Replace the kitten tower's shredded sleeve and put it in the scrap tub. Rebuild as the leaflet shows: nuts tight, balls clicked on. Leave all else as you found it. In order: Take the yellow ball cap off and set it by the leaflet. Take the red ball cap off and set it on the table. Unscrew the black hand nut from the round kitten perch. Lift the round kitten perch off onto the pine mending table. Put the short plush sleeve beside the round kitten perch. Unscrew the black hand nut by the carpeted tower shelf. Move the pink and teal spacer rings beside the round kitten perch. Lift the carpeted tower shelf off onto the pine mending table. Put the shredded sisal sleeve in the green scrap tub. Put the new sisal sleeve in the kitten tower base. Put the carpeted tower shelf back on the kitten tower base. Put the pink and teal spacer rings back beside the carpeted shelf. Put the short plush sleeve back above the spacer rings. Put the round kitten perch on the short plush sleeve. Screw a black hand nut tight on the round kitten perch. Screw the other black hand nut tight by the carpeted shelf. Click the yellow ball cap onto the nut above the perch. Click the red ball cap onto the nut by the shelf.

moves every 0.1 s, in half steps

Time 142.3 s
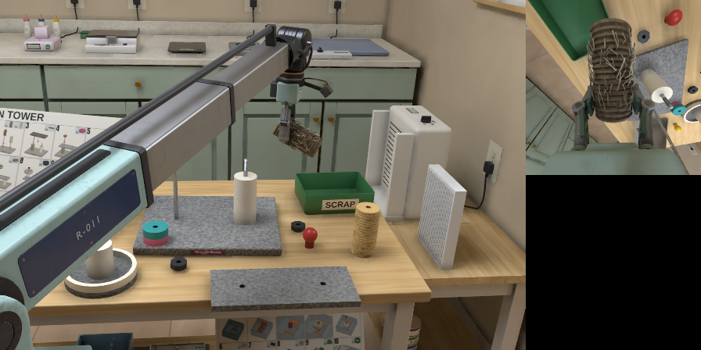C523 R522618590502600499478499402053e511563567

R592596541494456450500
R592596541497458451500
R590594539500462454500
R585590536503466460500
R569572531503472468500
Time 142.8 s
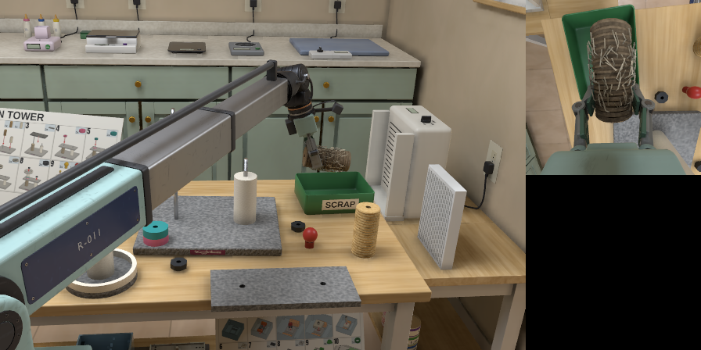C523 R542640599534594502508499400053e512585575

R552552523504480476500
R529528515504488486500
hold
hold
hold
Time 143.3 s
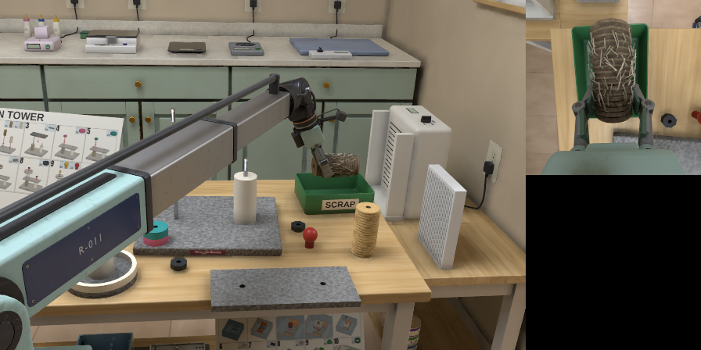C523 R547645601541591507515500401053e513593575

R498520499
R498542499
R500566500
R501574502
R500570500
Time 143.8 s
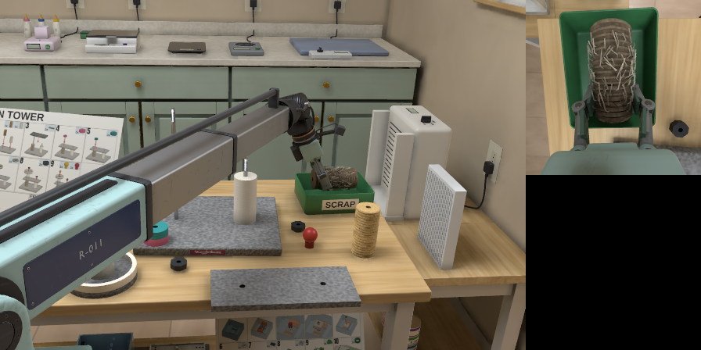C523 R547656601541591506515500401053e513602575

R499564498
R500548500
R500536500
R500520500
hold
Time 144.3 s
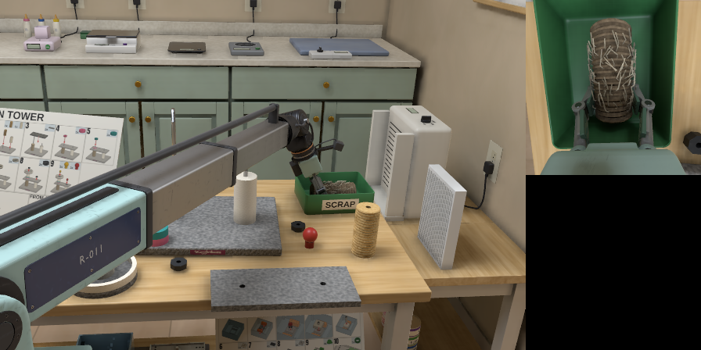C523 R547665601542591507515500401053e513612575

hold
hold
R500500500500500500522
hold
hold
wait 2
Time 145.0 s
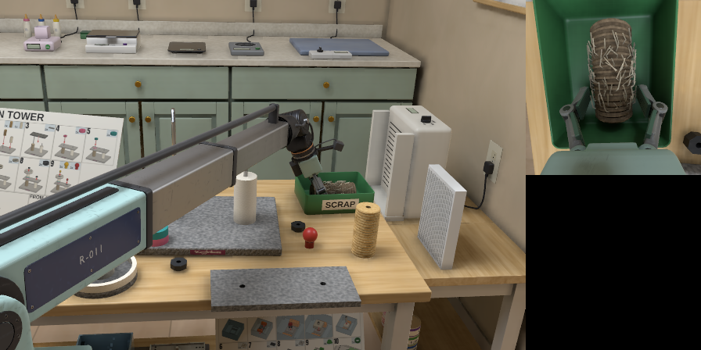C523 R547665601541591507515500401075e513612575

hold
R500488500
R500464500
R499434498
R502410493
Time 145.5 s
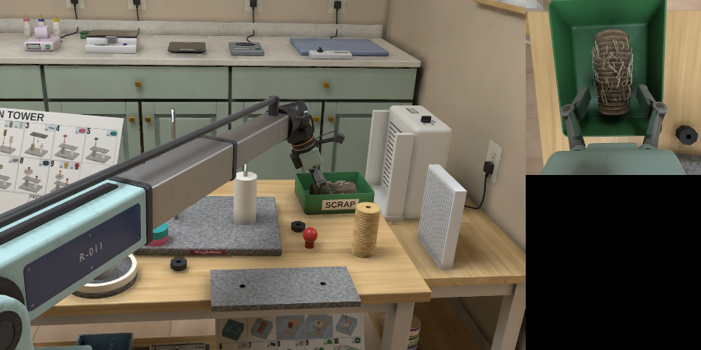C523 R547658601542591507515500401075e513607575

R507406473499512504507
R515410444498530515500
R521426413499552527500
R526440393502570537500
R529454380508582543500
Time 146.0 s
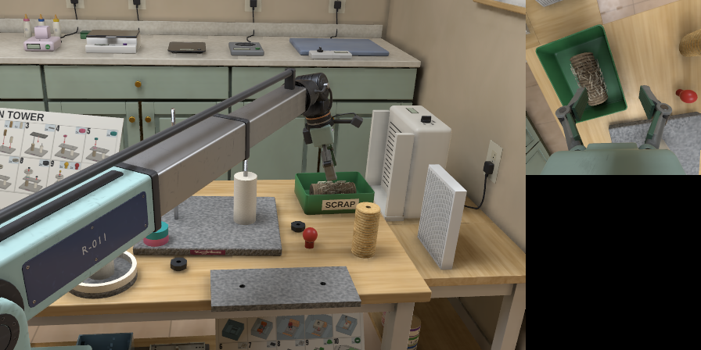C523 R551640585526596496482501402082e522588567

R530462375515592546500
R531468373521596546500
R531470375529598544500
R531476375534598540500
R533482374538596533500
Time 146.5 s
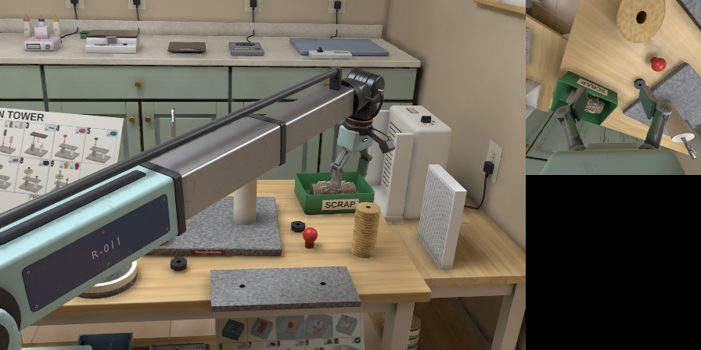C523 R558634557493599510420501440082e545579536

R534486376541592526500
R534490378540584518500
R532494391536570511500
R526498414526552505500
R518500445517532501500
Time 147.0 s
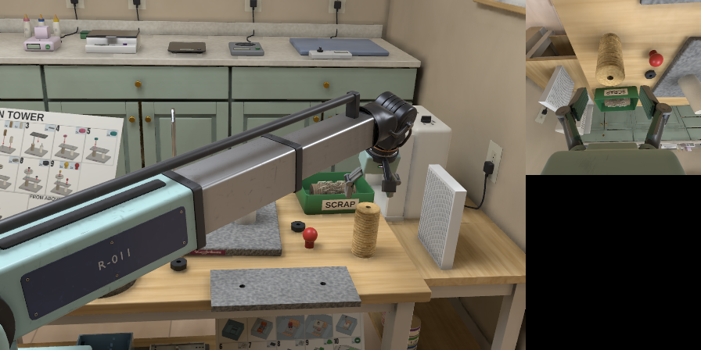C523 R565632533497592540400500492082e549581495

R509500473
R504500491
R500500500500500500500
hold
hold
R501522502513500501500
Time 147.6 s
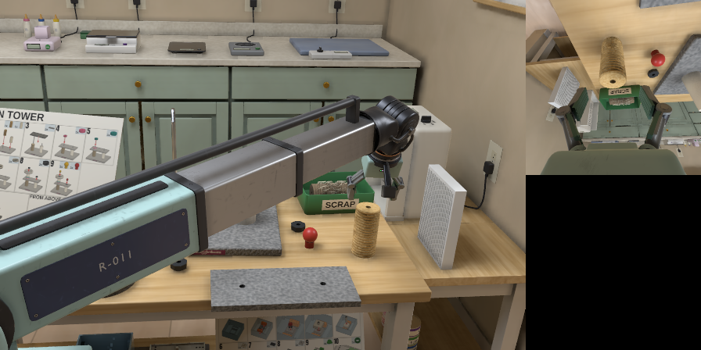C523 R566632531498591542400500496082e548582490

R501546504525500501500
R501572504540500503500
R500578506549500503500
R501576510544502500500
R501566518531502500500
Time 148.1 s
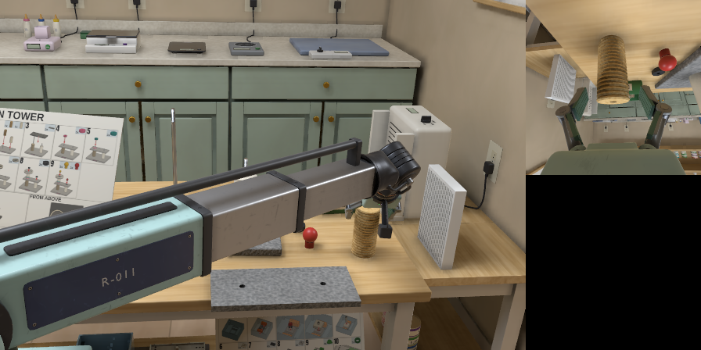C523 R566646533497576565400500496082e548601479

R501552525516500500500
R499540527
R499524519
R499512511500500500460
R501502502500500500460
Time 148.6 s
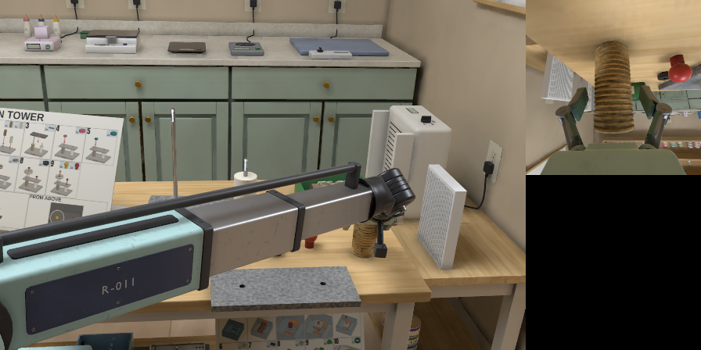C523 R566654537497571571400500496082e549611481

R500500500500500500460
R500500500500500500460
R500500500500500500490
R500500500500500500490
R500500500500500500490
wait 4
R496476501
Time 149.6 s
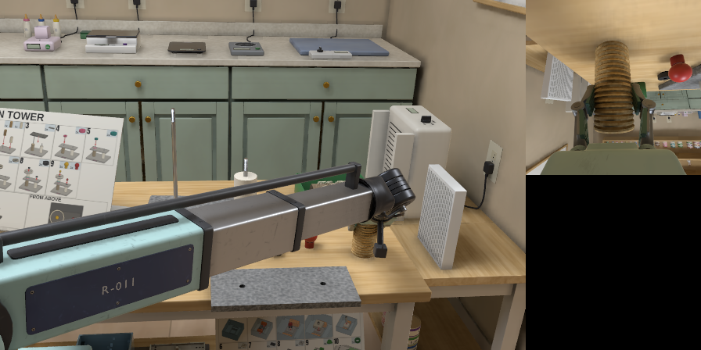C523 R566654537497571571400500496055e549611481

R490452503
R469424507
R443412512500498500500
R417410517500496500500
R404414521500494500500
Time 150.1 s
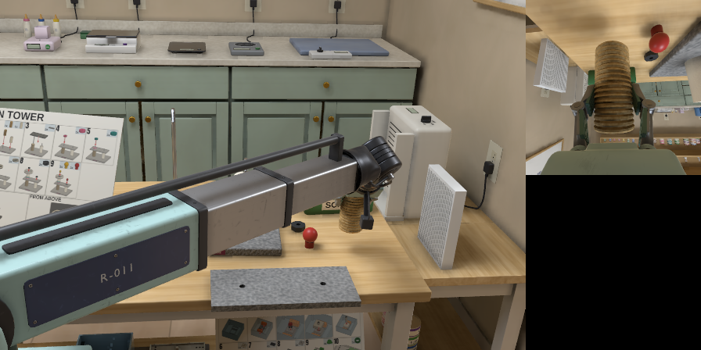C523 R555637540496571570400500495055e541598482

R398420522500494500500
R396422523500492500500
R396422523500492500500
R396422523502492501500
R394422523502492501500
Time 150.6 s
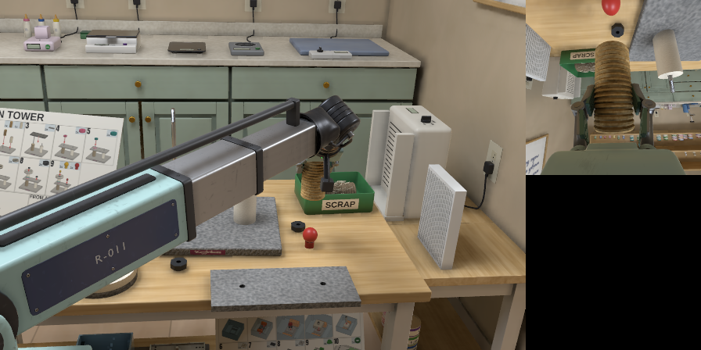C523 R532619545492571570401500489055e522582486

R394422521501492502500
R396422521500492500500
R396422523500490500500
R396424523500490500500
R394422523501492502500
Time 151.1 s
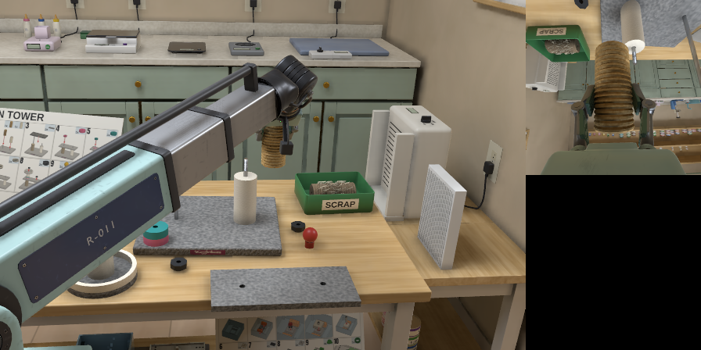C523 R508602550488571569402500483055e503568490

R394422523502492501500
R394422523502492499500
R396422523500492500500
R396422521500492500500
R396422521500492500500
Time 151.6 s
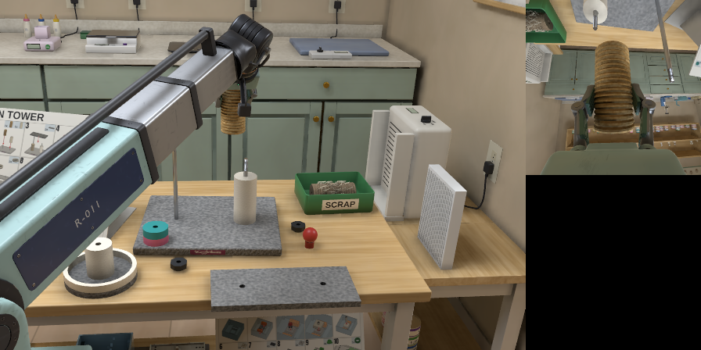C523 R485585555484571569403500477055e485553494

R394422521501492502500
R394422523501492502500
R396424523501492502500
R400428522502492499500
R406438520502494499500
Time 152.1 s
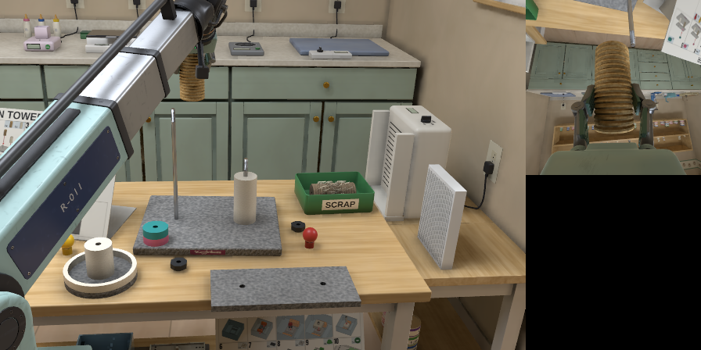C523 R462568560480571568404500472055e467538499

R424474517
R443512512
R469548507
R488560501
R498554501
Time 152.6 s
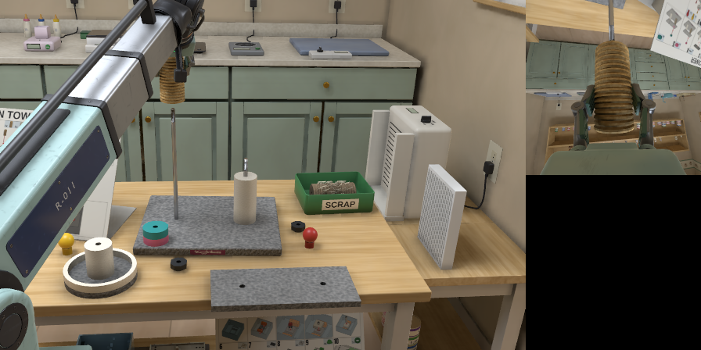C523 R452573562479571568404500471055e457541501

R500542500
R500522500
hold
hold
hold
R500524500
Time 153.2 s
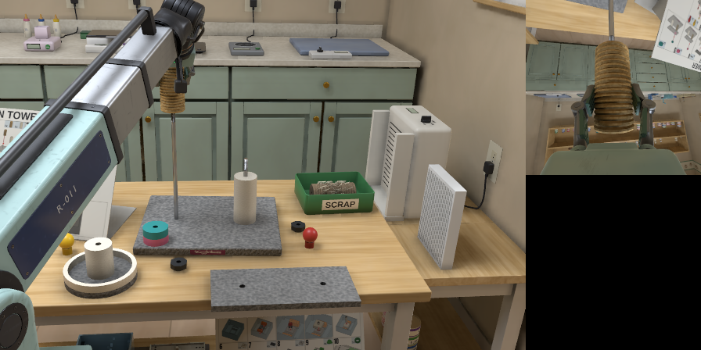C523 R452577562479571568404500471055e457545501

R500554500
R500586500
R499604498
R500612500
R500616500
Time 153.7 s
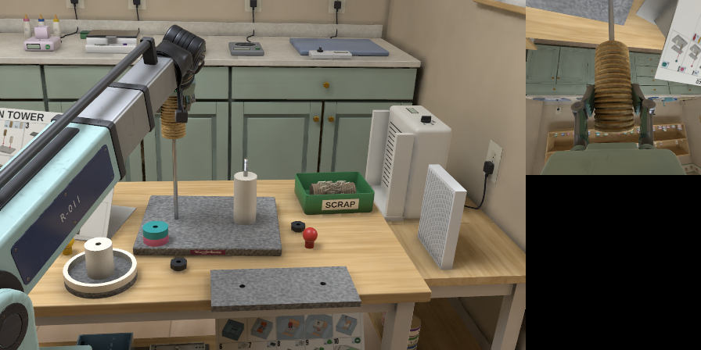C523 R452595562479570568404500471055e457561500

R500616500
R500618500
R500618500
R500618500
R500616500
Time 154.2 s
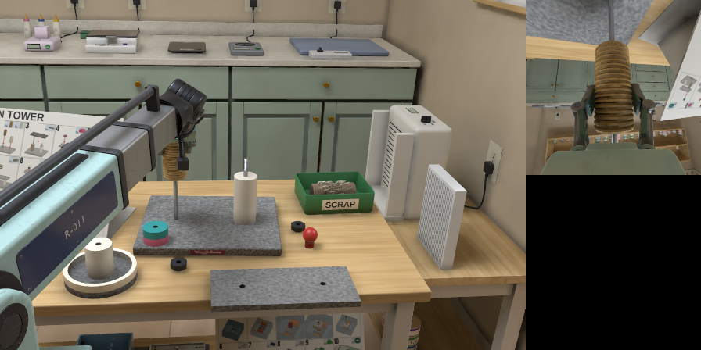C523 R452622562479570568404500471055e457584499

R500616500
R500608500
R500596500
R500572500
R500550500
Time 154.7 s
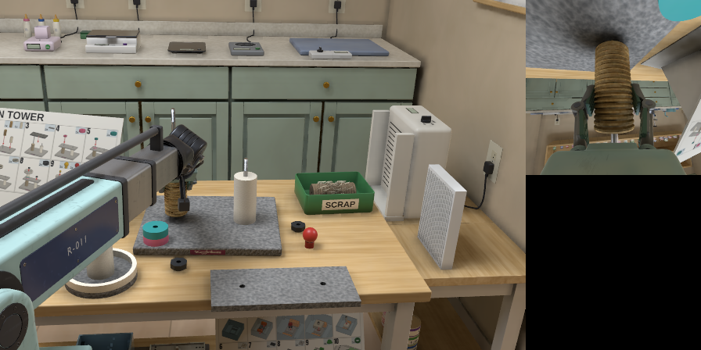C523 R452645562479570568404500471055e457603499

R500526500
hold
hold
R500502500498500501527
hold
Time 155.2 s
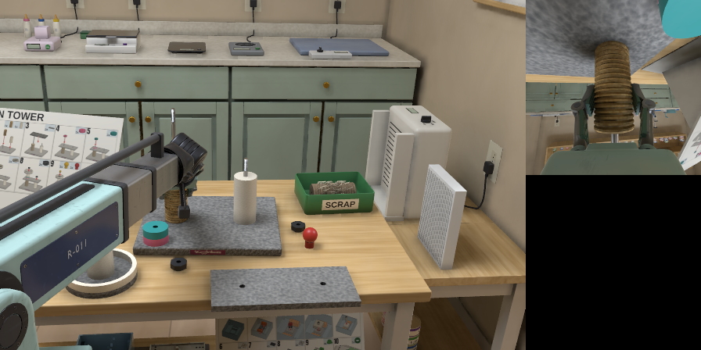C523 R452648562479570568404500471055e457606499

hold
hold
hold
hold
R499496496
R504484484
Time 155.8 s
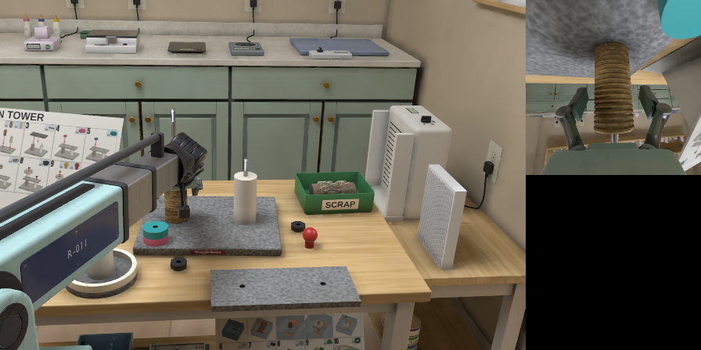C523 R452648561479571567404500471082e457606499

R509466466
R520450447
R528444430501500502461
R543460415503510512500
R557478405508520521500
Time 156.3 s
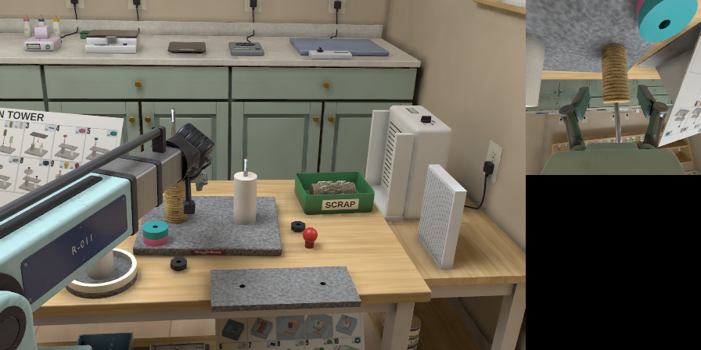C523 R458638547479569569404496474067e461598487

R568502400511530532500
R573514398513536540500
R578520399513538546500
R577522397513538548500
R578522399515538552500
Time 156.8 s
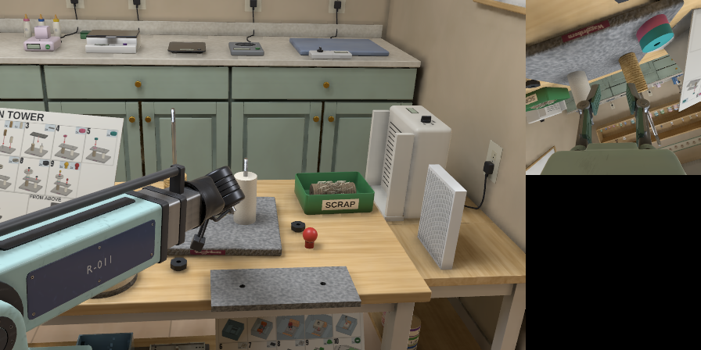C523 R475641525479555581406466498043e473606460

R577522397515538554500
R577522397516536558500
R577520397517534560500
R578520399519532561500
R578520399519530561500
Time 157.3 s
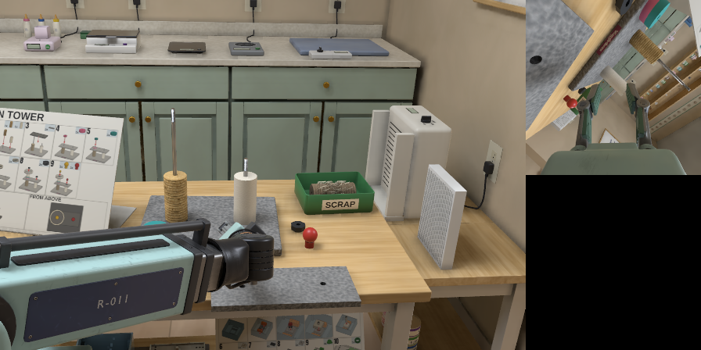C523 R492646502482533593433427513043e484619435

R578522399519526561500
R578522399519522561500
R576524400519518559500
R576528400518516557500
R573540403517512553500
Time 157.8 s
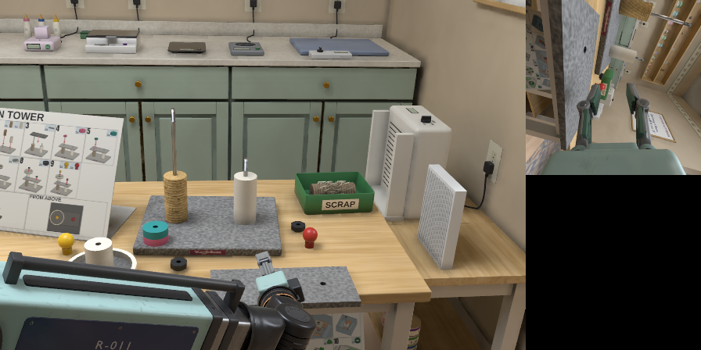C523 R509651479487511598475404508043e496633414

R569556412516510550500
R556574439513506540500
R541586468510504528500
R522580498505502517500
R511562516
